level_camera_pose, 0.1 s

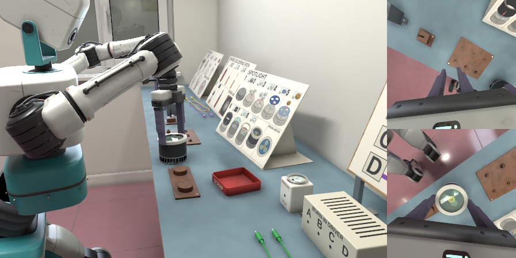R -81 378 1085, 4 100 -3, 53 0 85, 101. L -134 332 1366, 0 100 0, 73 0 -68, 34. Base. Camera 1243, -1 31 95, 100 2 0
R480595521504600497553500585101 L466583591500600500573500432034 B500500500

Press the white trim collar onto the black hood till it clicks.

R480595521501600500553500585089
